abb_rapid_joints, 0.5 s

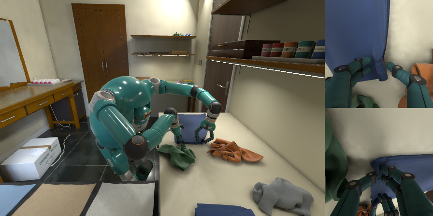R joints 88 40 -66 121 -116 74 153, 393 62 821, 12 42 -90, -59 76 27, 0, tips 0 -4 145, 12 9 145, -12 5 147. L joints 98 51 -71 86 96 -94 -122, 509 142 822, -23 0 -97, 97 4 -23, 33, tips 0 26 145, 12 -24 146, -12 -24 146. Torso joints 402. Base. Camera 691 -694 1347, -46 81 -36, 86 50 1
T_ROB_R: MoveAbsJ [88.2,40.1,-65.7,121.3,-116.0,73.8,153.0], vmax, fine, tool0;
T_ROB_R: g_MoveTo 0.0;
T_ROB_R: Set_thumb [0.0,-3.7,145.0];
T_ROB_R: Set_index [11.5,8.6,145.3];
T_ROB_R: Set_middle [-11.5,4.6,147.3];
T_ROB_L: MoveAbsJ [97.9,51.0,-70.6,85.6,96.3,-94.1,-122.0], vmax, fine, tool0;
T_ROB_L: g_MoveTo 33.1;
T_ROB_L: Set_thumb [0.0,26.4,145.0];
T_ROB_L: Set_index [11.5,-24.1,146.5];
T_ROB_L: Set_middle [-11.5,-23.5,146.4];
Set_torso [402.0];
Set_base [0.0,0.0,0.0];

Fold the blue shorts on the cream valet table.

T_ROB_R: MoveAbsJ [88.3,40.2,-65.8,121.3,-116.1,73.9,152.9], vmax, fine, tool0;
T_ROB_R: Set_thumb [0.0,24.4,126.0];
T_ROB_R: Set_index [11.5,-9.7,135.5];
T_ROB_R: Set_middle [-11.5,-19.9,133.3];
T_ROB_L: MoveAbsJ [97.5,50.6,-70.9,85.0,96.7,-94.4,-122.4], vmax, fine, tool0;
T_ROB_L: g_MoveTo 18.5;
T_ROB_L: Set_thumb [0.0,19.6,145.7];
T_ROB_L: Set_index [11.5,-14.8,146.5];
T_ROB_L: Set_middle [-11.5,-14.9,146.5];
Set_base [-0.1,0.0,0.0];
